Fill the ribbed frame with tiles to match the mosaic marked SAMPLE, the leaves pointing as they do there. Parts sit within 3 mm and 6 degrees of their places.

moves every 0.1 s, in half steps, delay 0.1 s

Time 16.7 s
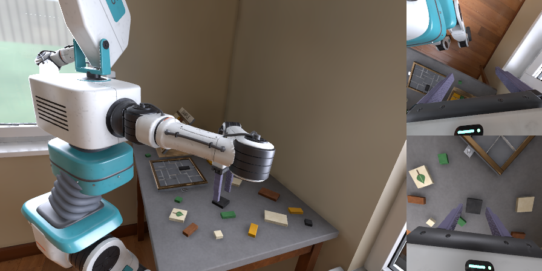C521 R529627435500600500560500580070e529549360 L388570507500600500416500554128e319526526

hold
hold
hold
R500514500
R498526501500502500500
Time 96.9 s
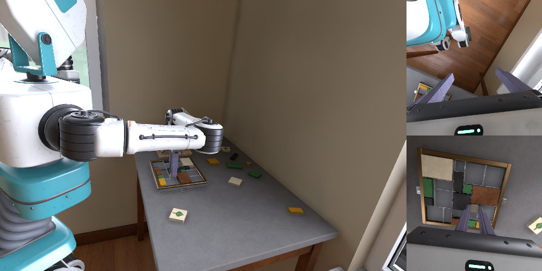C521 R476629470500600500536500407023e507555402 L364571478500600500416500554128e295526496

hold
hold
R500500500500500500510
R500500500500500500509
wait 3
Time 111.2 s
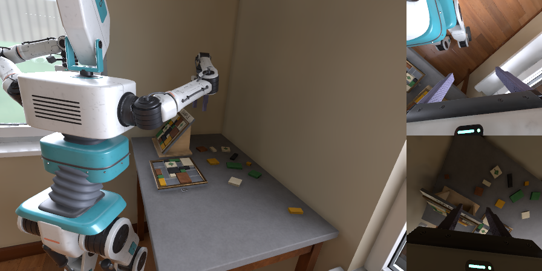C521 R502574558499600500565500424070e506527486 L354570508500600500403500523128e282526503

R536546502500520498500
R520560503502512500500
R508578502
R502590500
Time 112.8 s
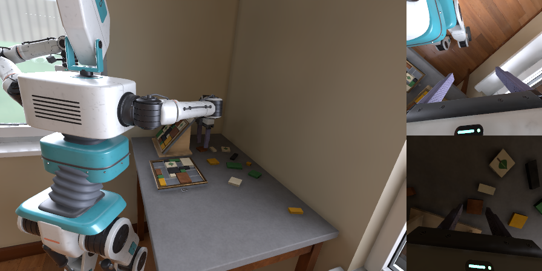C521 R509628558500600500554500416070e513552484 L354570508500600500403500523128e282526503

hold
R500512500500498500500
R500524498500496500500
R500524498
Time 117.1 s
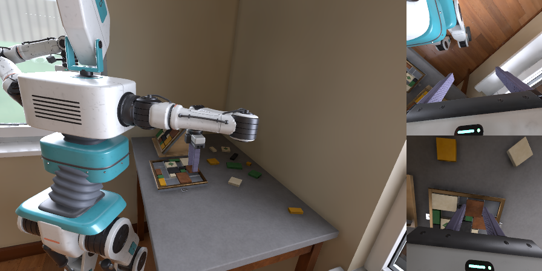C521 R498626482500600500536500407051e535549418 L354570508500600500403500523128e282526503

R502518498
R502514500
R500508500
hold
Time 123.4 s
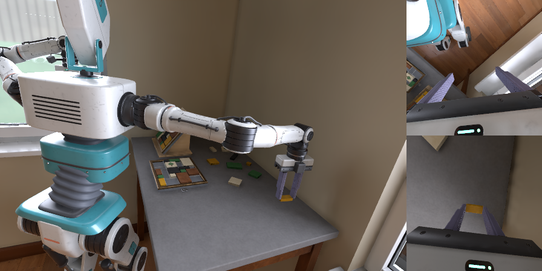C521 R588623437501600500597499525051e528549395 L354570508500600500403500523128e282526503

R389498564500450502500e485498473
R389502562500450504500e491500486
R389502562502450504500e496500494
R389502562502452504500e500500500
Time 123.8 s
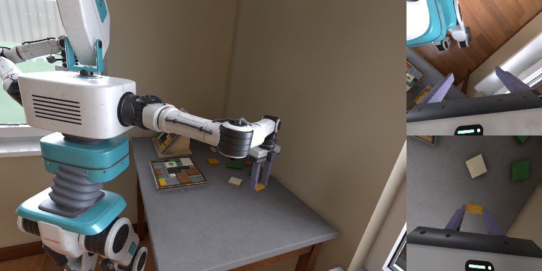C521 R564622451501600500581499559051e524549388 L354570508500600500403500523128e282526503

R389502562500452504500e509500514
R389500564500450502500e515500525
R391500564500450502500e520498535
R391502562500450504500e526498547
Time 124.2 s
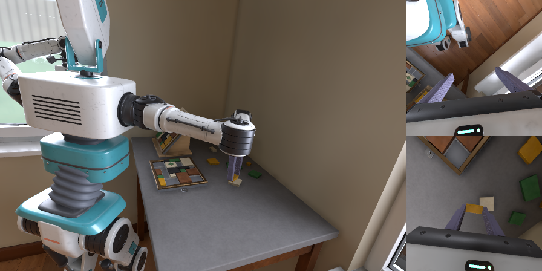C521 R540622465502600500553499585051e525549390 L354571508500600500403500523128e282526503

R389502562500450504500e529498560
R389500562500452502500e530500572
R391500562500452502500
R391500562500450502500
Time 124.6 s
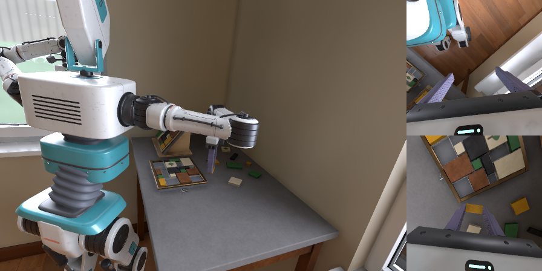C521 R516622479501600499518500598051e532549404 L354570508500600500403500523128e282526503

R391500562500452502500
R391502560502452502500
R397502559502454502500e500498622
R418508546500464502500e493494604
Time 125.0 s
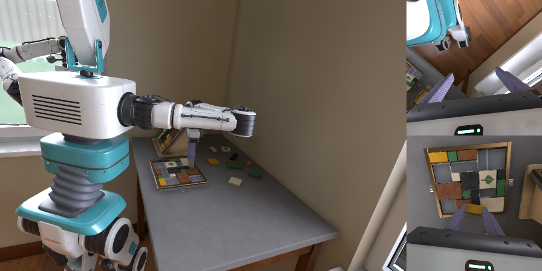C521 R491622492501600500480500598051e536550429 L354570509500600500403500523128e282526503

R444514531500476502500
R473514517502486502500
R492510506
R498506500
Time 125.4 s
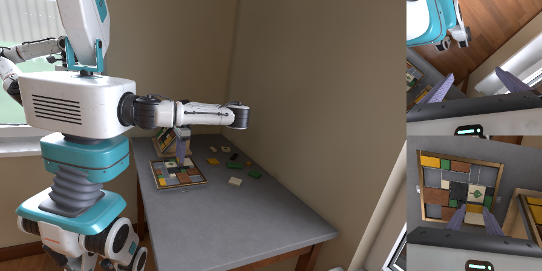C521 R481625498500600500464500593051e534549446 L354570509500600500403500523128e282526503

R500504500
R500504500
hold
hold
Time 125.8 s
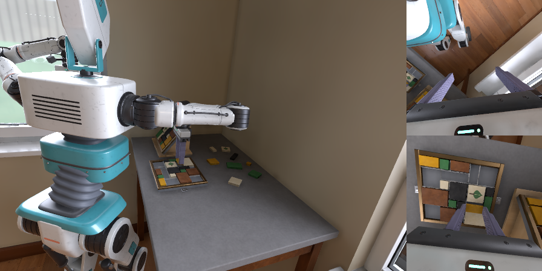C521 R481626498500600500465500593051e534550446 L354570508500600500403500523128e282526503

hold
R500508500
R498516498
R498516498
R500514500
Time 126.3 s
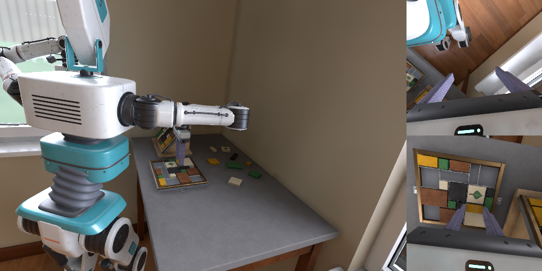C521 R481628498500600500465500594051e534550446 L354570508500600500403500523128e282526503

hold
R500502500
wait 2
R500502500500498500510
R500500500500498500509
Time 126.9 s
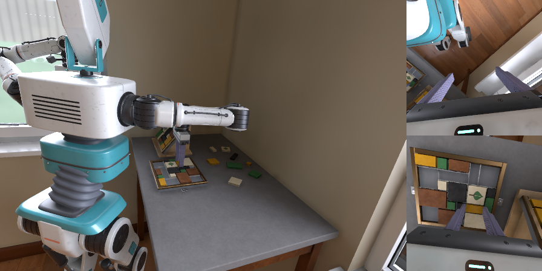C521 R481629498500600500465500594051e534551446 L354570508500600500403500523128e282526503

hold
hold
hold
hold
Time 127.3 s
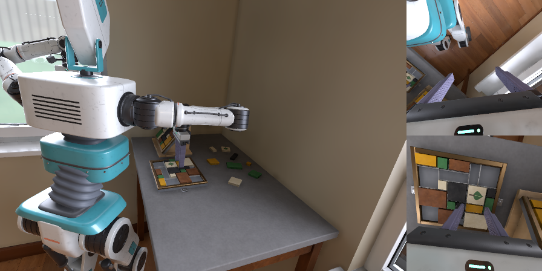C521 R481629498500600500464500593060e534551446 L354570508500600500403500523128e282526503

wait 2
R504482500500502500500
R512468503500504500482
R528474507500508500500
R549488515500514500500
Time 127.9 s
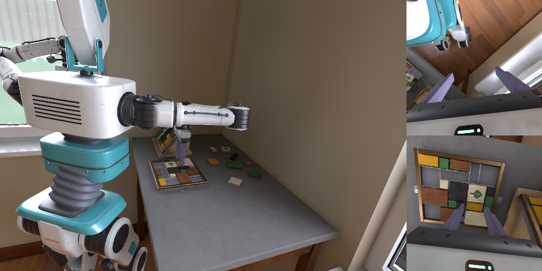C521 R481627498500600500465500594060e534550445 L354570509500600500403500523128e282526503

R581498520500524500500
R607500528500530498500
R619500530500534498500
R621500530500534500500
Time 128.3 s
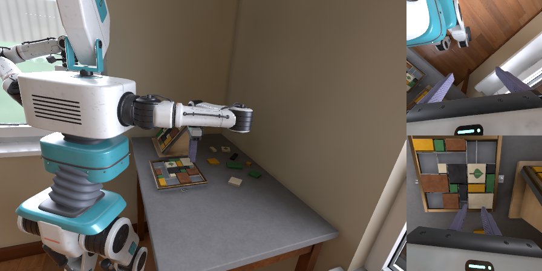C521 R499624503500600500481500598042e535549438 L354570508500600500403500523128e282526503

R621500530500534500500
R619500532500534498500
R619500532500534498500e499494516
R619500532500534498500e499494528
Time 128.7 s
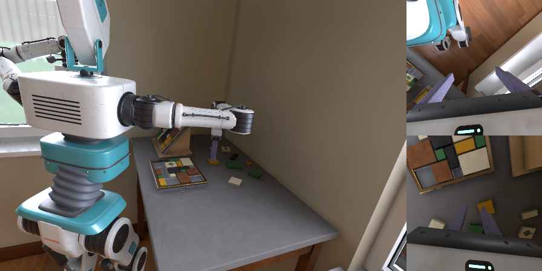C521 R526624509499600499508501600042e536550436 L354570508500600500403500523128e282526503

R621500532502534496500e496498536
R617500532502534496500
R609498530500530498500
R599500527500528498500
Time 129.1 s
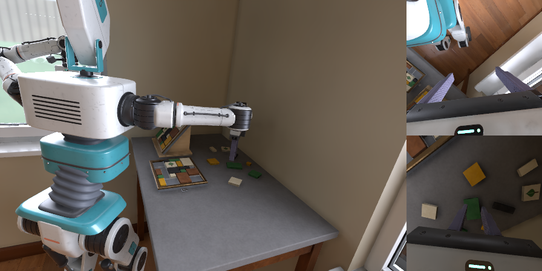C521 R552624516499600500534500594042e535549444 L354570508500600500403500523128e282526503

R585504524500524496500
R567512521500518496500
R543516516500512498500
R522516509500506498500
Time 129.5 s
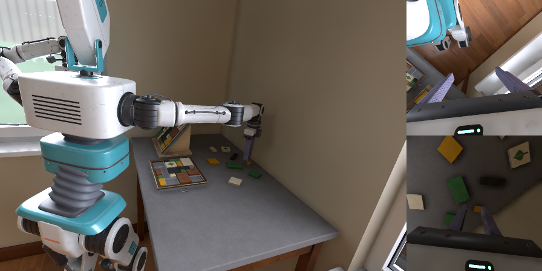C521 R569625520499600499549501587042e530551459 L354570508500600500403500523128e282526503

R508512504
hold
hold
hold
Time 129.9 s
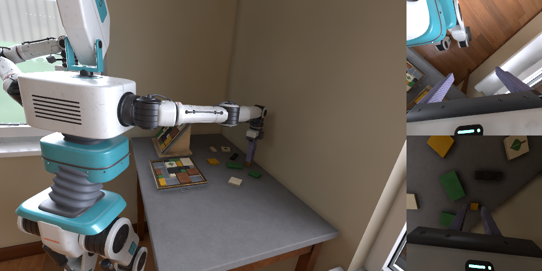C521 R574628522499600500553501585042e528553463 L354570508500600500403500523128e282526503

R498512502
R498524504502498498500
R498526504
R498518500500498500500
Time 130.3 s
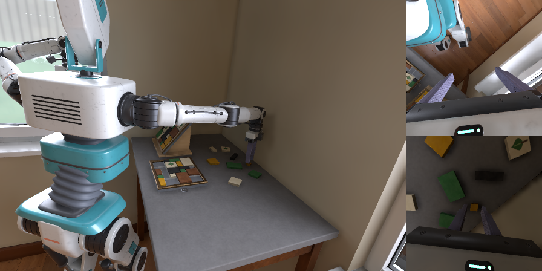C521 R573630522500600500552500585042e528554463 L354570508500600500403500523128e282526503

R500508500
hold
hold
R500500500500500500472
hold
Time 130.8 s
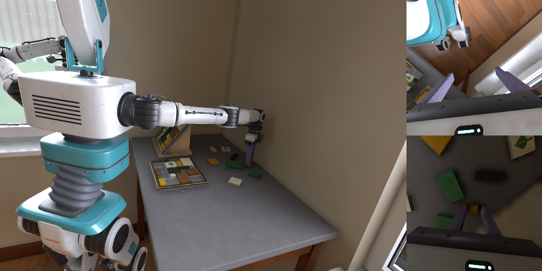C521 R573633522500600500552500586042e528555463 L354570508500600500403500523128e282526503

R500502500
hold
hold
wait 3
R494484500500502500500
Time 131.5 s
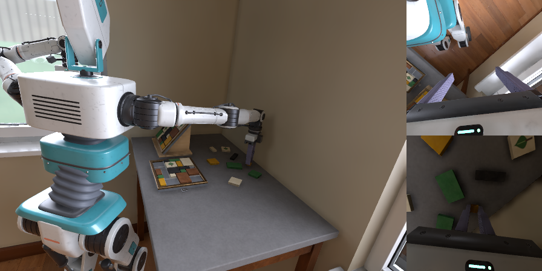C521 R573633522500600500552500586023e528555463 L354570508500600500403500523128e282526503

R488466497
R475460489500506500500
R455464482500512502500
R431470472500518502500
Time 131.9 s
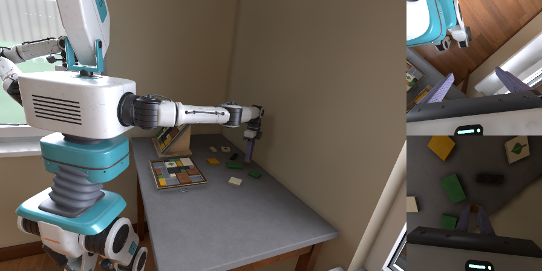C521 R570627521501600500554499584023e530552458 L354570509500600500403500523128e282526503

R410476465500522502500
R396484461500526502500
R388494458500528502500
R384500458500528502500
